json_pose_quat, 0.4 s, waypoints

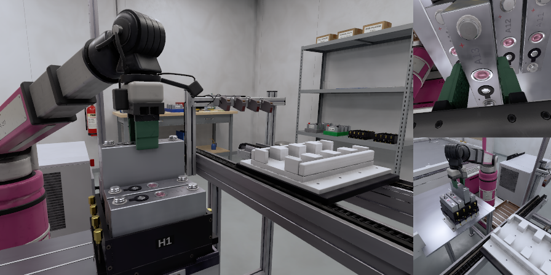R 279 -609 991, 0 0 -100, 0 -100 0, 40. Camera 169 -1057 1071, 47 87 -16, 88 -48 0
{"arm": {"position": [0.279, -0.609, 0.991], "rotation": [0.002, 1.000, 0.002, 0.001], "gripper": 0.040}}

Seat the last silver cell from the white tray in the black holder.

{"arm": {"position": [0.279, -0.610, 0.974], "gripper": 0.000}}
